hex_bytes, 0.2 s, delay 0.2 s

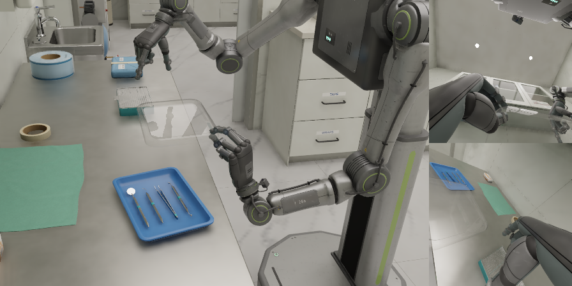R -191 512 1471, 0 100 0, -68 0 -74, 84, tips 18 -13 147, 18 124 148, 7 52 89, -12 48 79, -26 46 71. L 23 580 1145, -76 -35 55, -27 93 23, 5, tips 18 -42 147, 28 -64 149, 7 -65 149, -12 -51 67, -26 -50 61. Camera 666, 2 47 88, 100 -3 0

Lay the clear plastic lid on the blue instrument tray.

80080080080080080044A80080080080080080080080080080080080080080080069777A7057DD7B2830FFF800800800800800800800800800800800800800800800
